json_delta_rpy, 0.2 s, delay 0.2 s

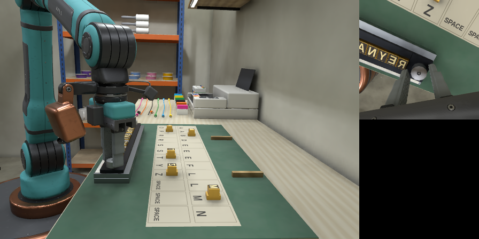R 541 -375 60, 0 0 -100, 80 -60 0, 34. Camera 777 -855 263, -19 96 -22, 98 20 3

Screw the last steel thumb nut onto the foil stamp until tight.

{"arm": {"rotation": {"roll": 0.0, "pitch": -0.1, "yaw": 23.5}}}
